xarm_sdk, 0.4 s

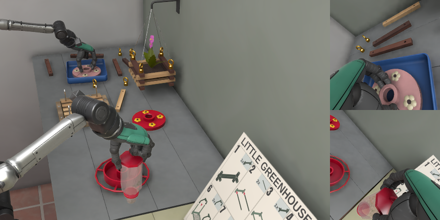R 460 -328 214, -1 2 -100, 96 27 0, 47, tips 16 16 124, 24 77 125, 6 80 125, -10 43 56, -22 41 51. L 535 572 32, 0 -1 -100, -93 -37 1, 36, tips 15 -16 124, 24 -66 125, 6 -68 125, -10 -43 56, -22 -42 51. Base. Camera 233 -1127 881, 31 79 -53, 93 -36 2
right.set_servo_cartesian([460.3, -328.4, 214.3, 180.0, -1.4, 105.6])
right.set_gripper_position(418)
right.move_thumb(16.0, 16.1, 124.4)
right.move_index(24.3, 76.8, 125.1)
right.move_middle(6.2, 79.9, 125.4)
right.move_ring(-10.0, 43.2, 55.9)
right.move_little(-21.5, 41.4, 51.2)
left.set_servo_cartesian([535.3, 571.8, 32.0, 179.7, -0.3, -68.1])
left.set_gripper_position(320)
left.move_thumb(15.2, -15.8, 124.5)
left.move_index(24.0, -66.3, 125.4)
left.move_middle(6.0, -67.6, 125.1)
left.move_ring(-10.0, -42.8, 55.7)
left.move_little(-21.8, -41.7, 51.0)
base.move(0.0, 0.0, 0.0)

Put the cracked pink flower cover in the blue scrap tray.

right.set_servo_cartesian([460.4, -328.4, 214.6, 180.0, -1.4, 105.6])
right.set_gripper_position(285)
right.move_thumb(18.5, 45.1, 117.3)
right.move_index(22.4, 63.1, 122.6)
right.move_middle(6.0, 65.0, 121.3)
right.move_ring(-10.1, 43.5, 55.7)
right.move_little(-21.1, 41.4, 51.2)
left.set_servo_cartesian([535.4, 571.8, 36.4, 179.6, -0.3, -68.3])
left.set_gripper_position(367)
left.move_thumb(15.1, -13.1, 124.4)
left.move_index(24.2, -69.8, 125.5)
left.move_middle(6.0, -70.7, 125.2)
left.move_ring(-10.4, -42.8, 55.5)
left.move_little(-21.4, -41.7, 51.1)
base.move(-0.2, 0.0, 0.0)
